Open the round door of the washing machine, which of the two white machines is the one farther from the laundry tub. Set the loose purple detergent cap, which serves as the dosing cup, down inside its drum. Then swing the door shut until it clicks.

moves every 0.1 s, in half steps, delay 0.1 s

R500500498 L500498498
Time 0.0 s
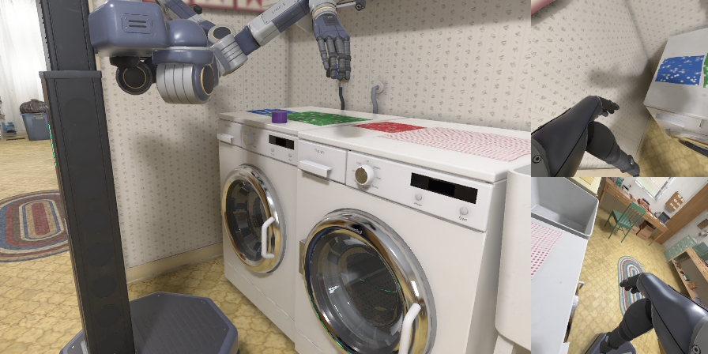C516 R541505487502600502514502401096t515488623i521606624m504606625r487607622l472604602e470493529 L423495634508600500489501401096t515512623i521394624m504394625r487393622l472396602e464482568

R500494498 L500494498
R498482498e502484500 L498482496e500486500
R498468496e500468500 L498468496e502470500
R498456496e502458500 L498454498e500458500
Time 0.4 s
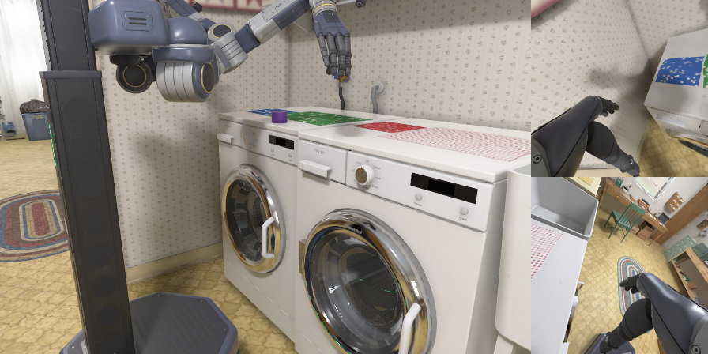C516 R541502487502600502514502401096t515488623i521606624m504606625r487607622l472604602e470491529 L423492634508600500489501401096t515512623i521394624m504394625r487393622l472396602e463481568

R498450498e504456498 L498450498e498456500
R500454498e506460497 L500454498e500462500
R500462498e504464500 L500460498e502466500
R500462498e502462500 L500460498e502464500
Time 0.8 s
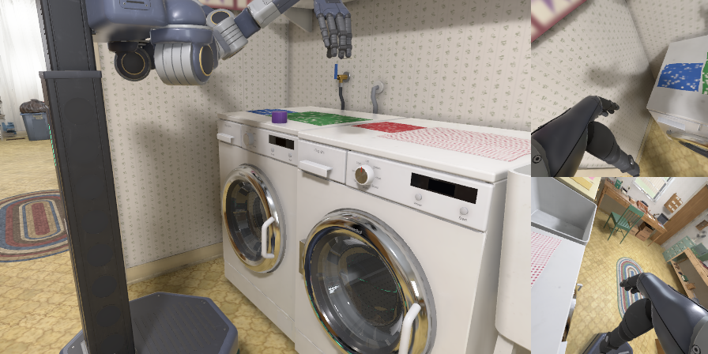C516 R541492487502600502514502401096t515488623i521606624m504606625r487607622l472604602e471482529 L423482634508600500489501401096t515512623i521394624m504394625r487393622l472396602e463471568

R500460498e502460500 L498460496e502462500
R498458496e502460500 L498458496e502460500
R498460496e500460500 L500458498e502460498
R500468498e498464500 L500466498e504466498
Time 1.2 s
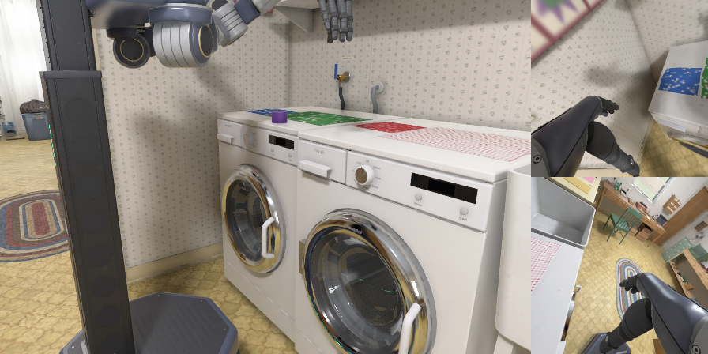C516 R541483487502600502514502401096t515488623i521606624m504606625r487607622l472604602e471473529 L423473634508600500489501401096t515512623i521394624m504394625r487393622l472396602e463462568

R500484498e498478502 L500482498e504480498
hold
hold
hold
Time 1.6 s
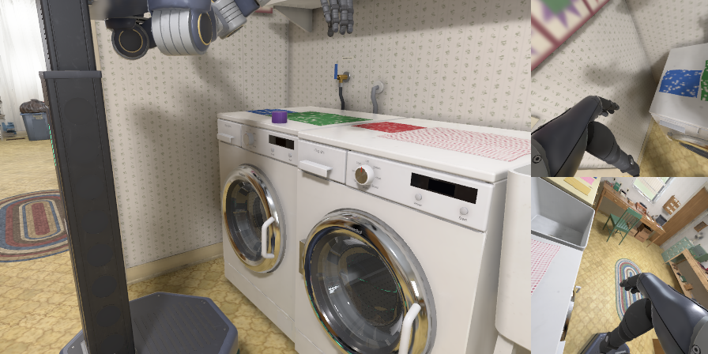C516 R541480487502600502514502401096t515488623i521606624m504606625r487607622l472604602e470467529 L423470634508600500489501401096t515512623i521394624m504394625r487393622l472396602e464457568

L498496496
Lt500499500i500501500m500501500r500501500
R496504484504500503500 L505506507504496502500t500491501i500509501m500509500r500509500l500507504
R494516466509500511500 L518520528509490507500t500488501i500513501m500512500r500512500l500509505
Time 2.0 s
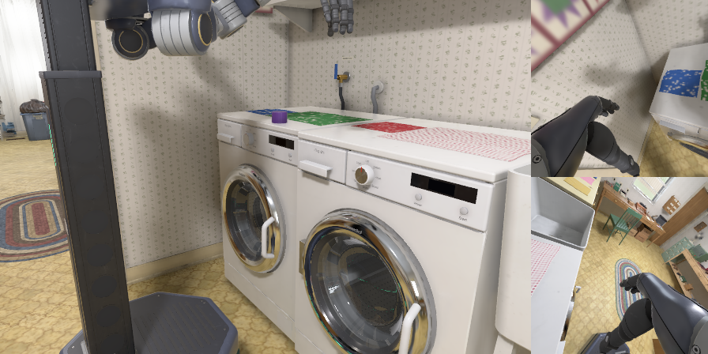C516 R541480487501600502514502401096t515488623i521606624m504606625r487607622l472604602e470467529 L423470634508600501489501401096t515511623i521396625m504395625r488394622l472396602e464457568

R494528448512502519500 L530534545516486512500t500485501i500514501m500512500r500512500l501509504
R492538434517502524500e548492484 L541542553522484513500t500487500i500512500m500512500r500512500l501510504
R489542425519502526500e560488477 L543550557528484513500t500488500i500511500m500512500r500512500l500508502
R488544417519504526500e563482470 L543554557532486512500t500487500i500511500m500512500r500512500l500513502
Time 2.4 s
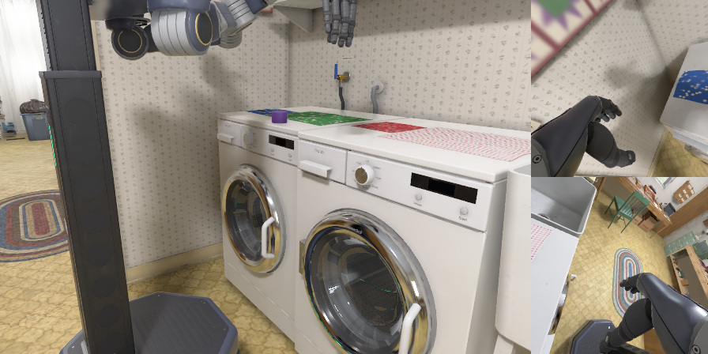C516 R539487475486598514512515402096t515488623i521606624m504606625r487607622l472604602e477465527 L430478646498599514500514401066t515493624i521414626m504411625r488411622l473409608e468471566

R485546411521504528500e570478461 L537556554535490510500t500489500i500510500m500512500r500512500l500512500
R483546409521504528500e577482452 L532558548537492510500t500496500i500502500m500501500r500506500l500506500
R485546407521504528500e580486444 L525558541537496510500t501486498i500507499m500503499r500505500l500503500
R484546405519504526500e583490434 L514558537535498510500t500501500i500502500m500501500r500502500
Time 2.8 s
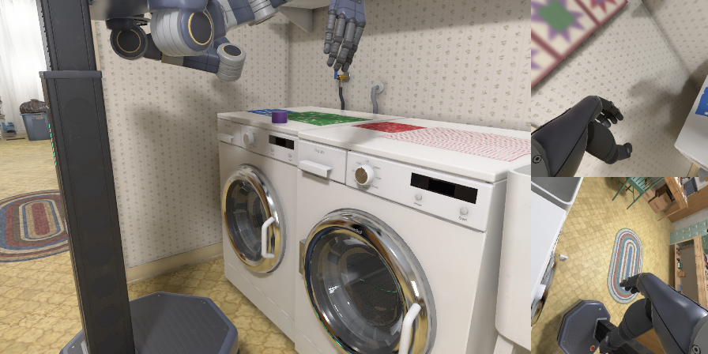C516 R535497457467589530503533406096t515488623i521606624m504606625r487607622l472604602e492461518 L438491658488592539505539408046t515482624i521423626m504421625r488423622l473421609e469497560

R484542403519504524500e582500426 L504558532536502512500t500491498i500508499m500506499
R482540401519506522500e578504416 L493556525536506514500t499504500i500499500m500503500l500501500
R482538401517506520500e572508411 L482554518532508516500
R482534401516506516500e565516405 L469552514528510519500t500505501
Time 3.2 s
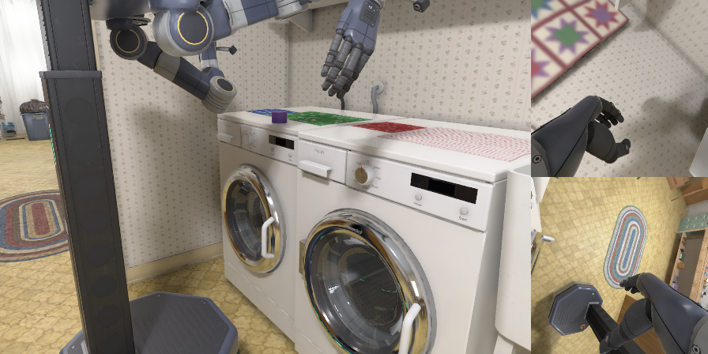C516 R531507436453576545492547412096t515488623i521606624m504606625r487607622l472604602e510459501 L438503666481576562497562422036t515477623i521428625m504426625r488425622l473423609e460522553

R482530399514506512500e555516403 L461554509523514521500
R482524399513506508500e544512398 L454554502517516526500
R484514405510506503500e531508406 L451556494512518529500
R485506411506506497500e520504415 L450560488504518530500
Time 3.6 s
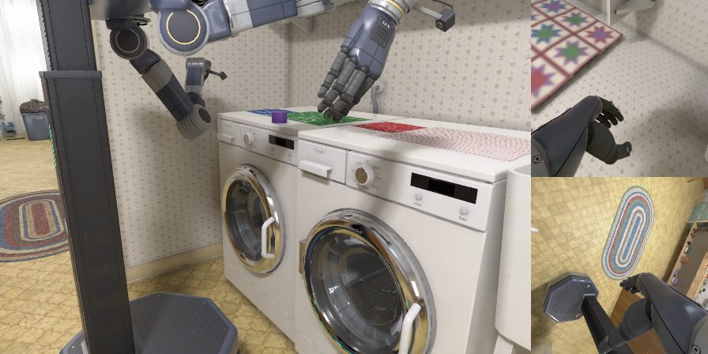C516 R528513414448565556484556419096t515488623i521606624m504606625r487607622l472604602e523462478 L430514668476561575477572434040t515481624i521425625m504425625r488425622l473423609e440543549

R486500421503504492500e511496426 L455566481495520529500
R488492431500502486500e506496437 L463574476487522526500
R491486443500502484500e503504455 L468582468483522522500
R492484453498502484500e504510463 L475588461478522519500
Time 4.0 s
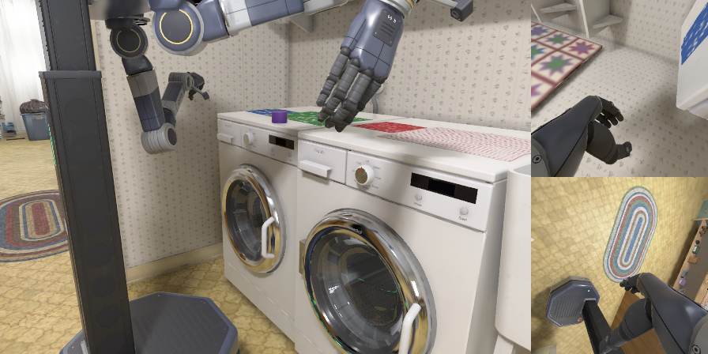C516 R526512397455567559485559421096t515488623i521606624m504606625r487607622l472604602e526462461 L421530663476560576452561437040t515481624i521425625m504425625r488425622l473423609e413555545

R494488470497502488500e502508482 L483590456475524511500
R497494488 L488590451474524505500
L494588446474522499500
L501586441473522493500
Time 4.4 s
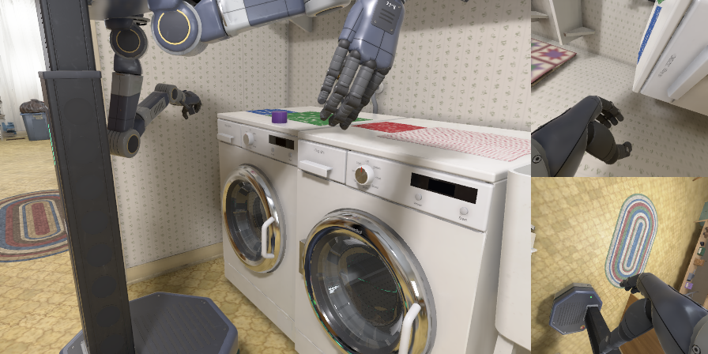C516 R525511391460571558489559420096t515488623i521606624m504606625r487607622l472604602e527463455 L418550652484571569436546438040t515481624i521425625m504425625r488425622l473423609e384556538

L507584439474522489500
L512580436476520485500
L518576435476518481500
L524574435475516479500
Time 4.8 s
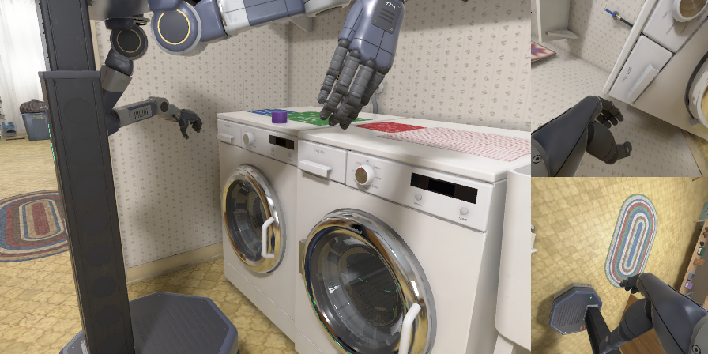C516 R525511391460571558488559420096t515488623i521606624m504606625r487607622l472604602e527463456 L421569638501583555431541440040t515481624i521425625m504425625r488425622l473423609e362547531

L530572434477514477500
L534568433477514475500
L538566433477512473500
L540564435476508471500
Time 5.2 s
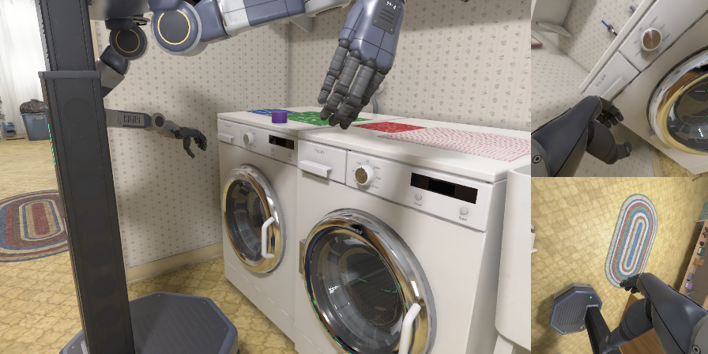C516 R525511391460571558488559420096t515488623i521606624m504606625r487607622l472604602e527463456 L429585622522590538432542441040t515481624i521425625m504425625r488425622l473423609e349539531

L542562434475504473500
L544560432473504475500
L546560432473502475500
L548560432473500475500
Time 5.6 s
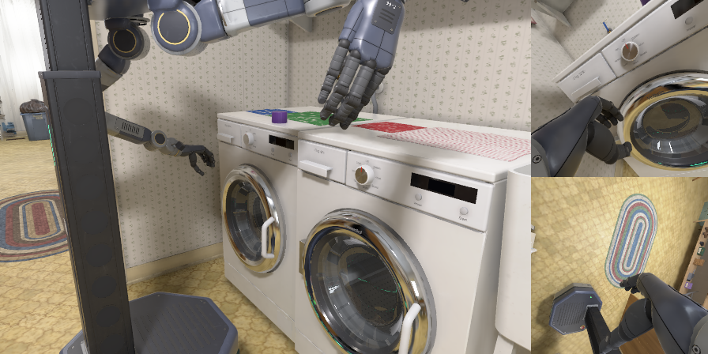C516 R525511391460571558488559420096t515488623i521606624m504606625r487607622l472604602e527464456 L440599606542589520439543434040t515481624i521425625m504425625r488425622l473423609e343535539

L548560432471498477500
L548560432469496480500
L548558430470494482500
L546560430470492484500e538530516
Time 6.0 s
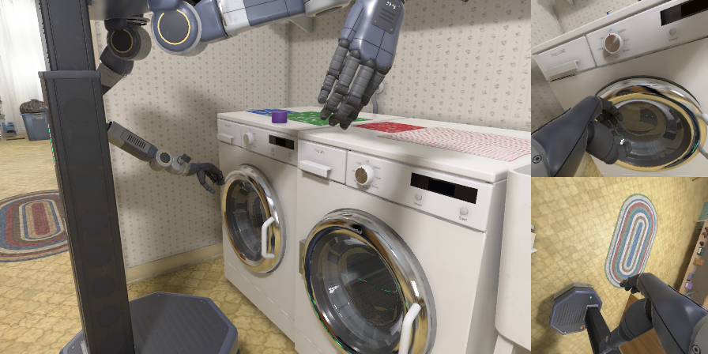C516 R525511391460571558488559420096t515488623i521606624m504606625r487607622l472604602e527463456 L452612590556583501448537423040t515481624i521425625m504425625r488425622l473423609e346538548

L542558434470490487500e543532509
L539554439473490489500
L533550444477488491500
L528544450479488494500
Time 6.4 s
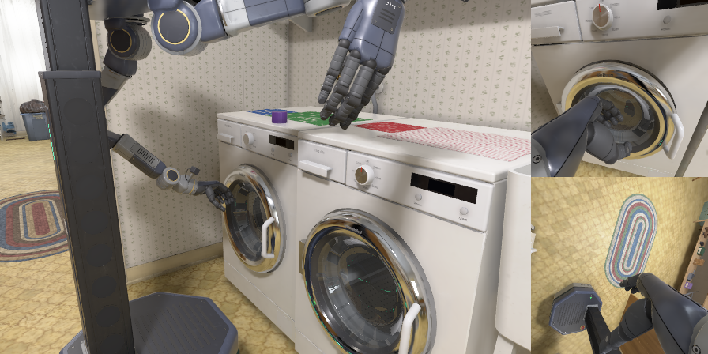C516 R525511391460571558488559420096t515488623i521606624m504606625r487607622l472604602e527463456 L462625575565575489457524413040t515481624i521425625m504425625r488425622l473423609e355545550

L525538459483490496500
L522532465485490496500
L513520478490492497500
L505508491
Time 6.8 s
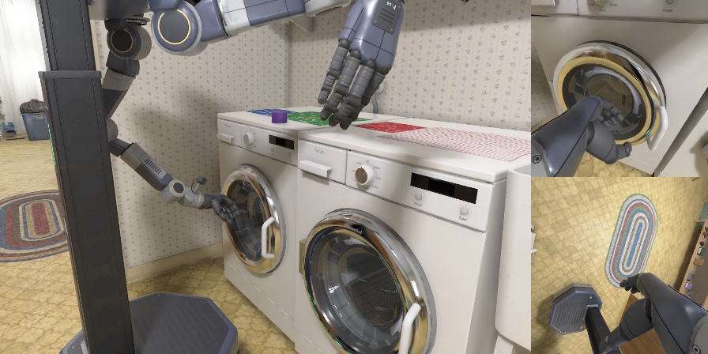C516 R525511391460571558488559420096t515488623i521606624m504606625r487607622l472604602e527463456 L467632566569571485465514407040t515481624i521425625m504425625r488425622l473423609e364550548

L500500498
hold
hold
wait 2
R494498501
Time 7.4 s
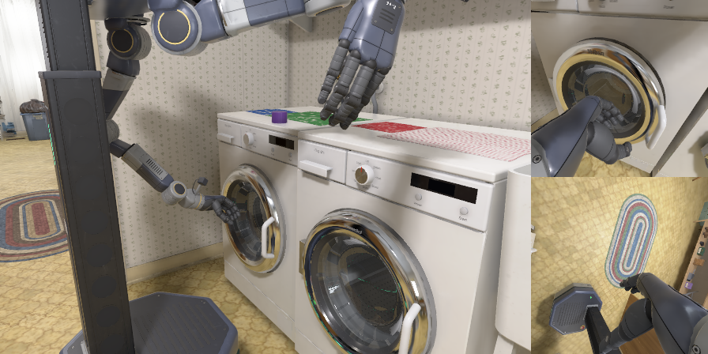C516 R525511391460571558488559420096t515488623i521606624m504606625r487607622l472604602e527463456 L468633566569571485466513407040t515481624i521425625m504425625r488425622l473423609e365551547

hold
hold
L502502500t500499500r500501500
L516510496496498500500t500497500i500501500r500502500l500502500
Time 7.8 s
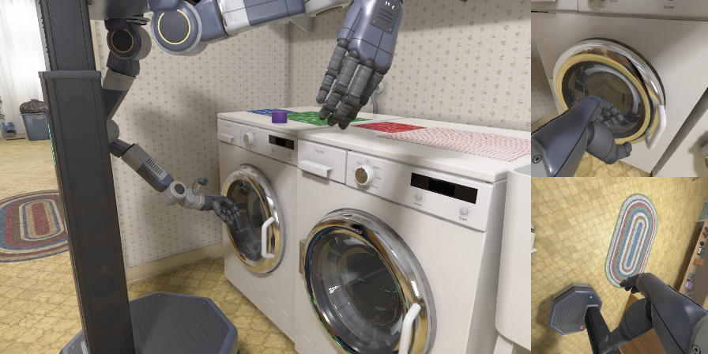C516 R525511391460571558488559420096t515488623i521606624m504606625r487607622l472604602e527463456 L468633566569571485466513407040t515481624i521425625m504425625r488425622l473423609e365551547

L533520490494496501500t500492499i500503500m500501500
L548530484492494503500t500498500i500501500m500500501
L556534481490494503500t500495499i500503500m500502500
L558534483490496501500t500504500i500499500m500501500
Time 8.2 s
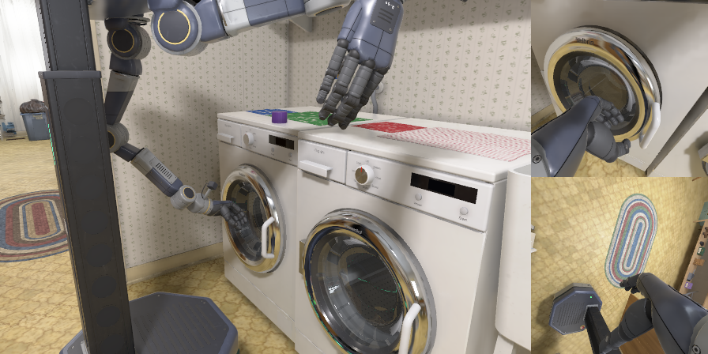C516 R525511391460571558488559420096t515488623i521606624m504606625r487607622l472604602e527463456 L477638563568571484469508405034t515476624i521427625m504426625r488427622l472425609e373554546

L554534483490496501500t500504501i500499500
L550530484492496501500i500499500
L545526487
L539522489496498502500
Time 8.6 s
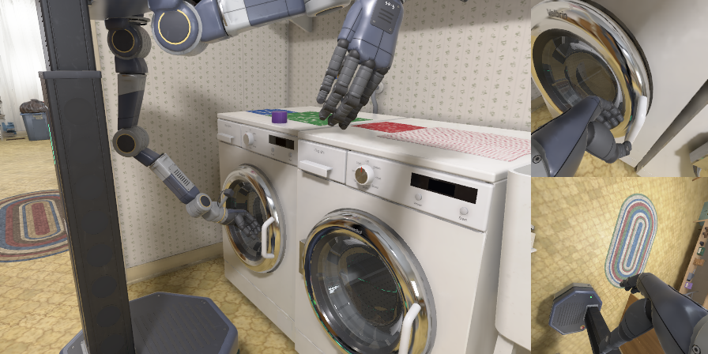C516 R525511391460571558488559420096t515488623i521606624m504606625r487607622l472604602e527463456 L489645559569570481472502404038t515480625i521427625m504427625r488427622l472425609e389557546

L533518490t500495500i500503500m500504500r500504500l500503500
L525514491t500487500i500511500m500512500r500512500l500511500
L519510494t500487500i500511500m500512500r500512500l500511500
L510504499t500498499i500506500m500504500r500505500l500506500
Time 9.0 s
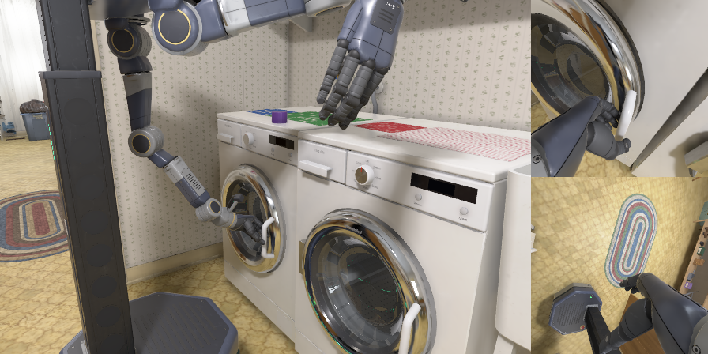C516 R525511391460571558488559420096t515488623i521606624m504606625r487607622l472604602e527463456 L496649557568571481473500404023t515472625i521434625m504434625r488434622l472432610e402557545

L502500500t500494498i500502499m500500499r500503500l500504500
L498500500t501488496i500504498m500502498r500502500
Lt502479493i500509497m500506498l500503500
L496500500t501486496i500506499m500505499r500502500l500502500
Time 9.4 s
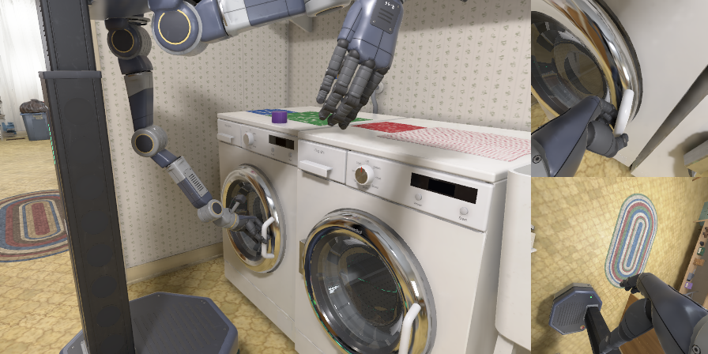C516 R525511391460571558488559420096t515488623i521606624m504606625r487607622l472604602e527463456 L497650557568571481472500404011t516465623i521440624m504436625r488439622l472437610e404557545

L485498496500500498500
L469498492t501487495i499503499m500507498
L450500484498500498500t501485494i499505498m500508497
L431500478498500496500t501486495
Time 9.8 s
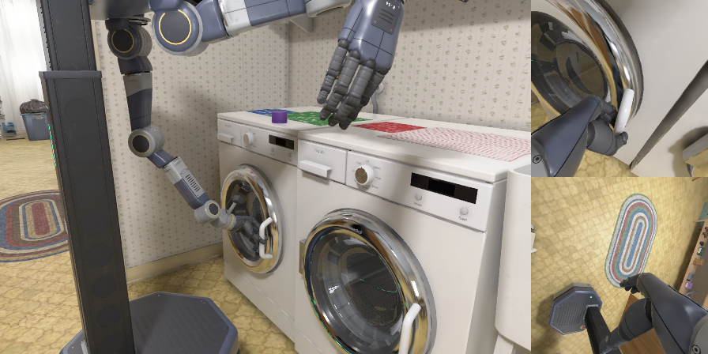C516 R525511391460571558488559420096t515488623i521606624m504606625r487607622l472604602e527463456 L493650555568570481472500404009t516463623i521442624m504435626r488440622l472439610e402557545

L413500476i500506498m501510497r500504499l500502500
L400500476500500498500
L393500479i500504499
L389500483t500485495i500502500l500501500
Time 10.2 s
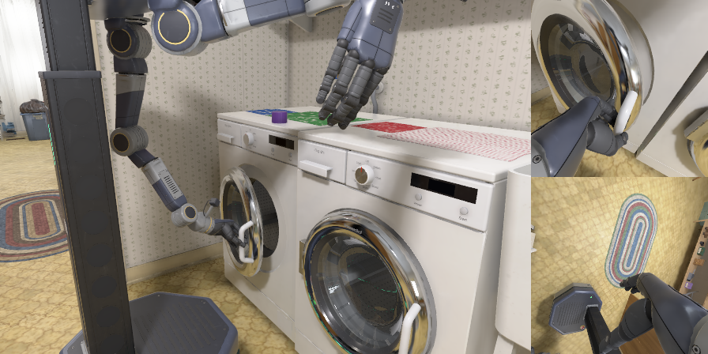C516 R525511391460571558488559420096t515488623i521606624m504606625r487607622l472604602e527463456 L474650549569569480472501404006t516463623i521445623m504438625r487442622l472441610e387557547

L386500490t500486495i500500501m500506497
L384500494500498502500t499488496i500499500m500505498e436480524
L385500502501496506500t499490497i500498500
L388498508501498506500t499492498i500499500m500504499
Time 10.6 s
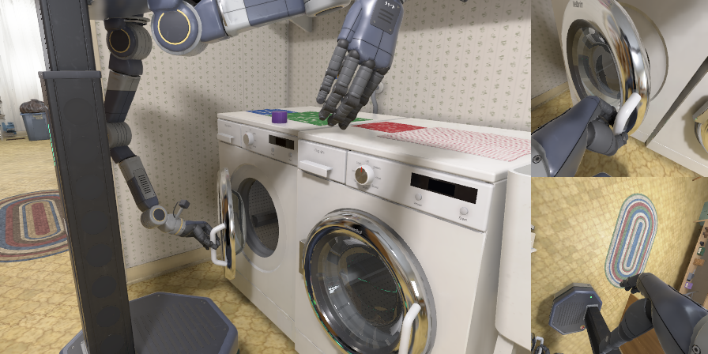C516 R525511391460571558488559420096t515488623i521606624m504606625r487607622l472604602e527463456 L450650547568570481472501404006t516463623i521445623m504439625r487441622l472441610e372553552

L387498512501496506500
L389498517501496506500m500502499
L390498523501496506500t500493498m500504499l500502500e456472517
L392498527501494508500t500495498m500503499e460472519
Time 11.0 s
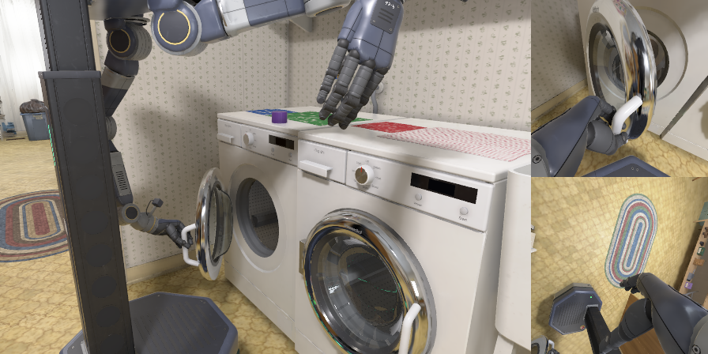C516 R525511391460571558488559420096t515488623i521606624m504606625r487607622l472604602e527463456 L425650550565574484475501403005t515462623i521444624m504440625r487441622l472441610e360547554

L395500533501494510500t500497499i500499501m500502499r501503499
L398498537501494508500t499498500
R498498500 L398498543501494508500t499500500
L401500548501492510500i500499500
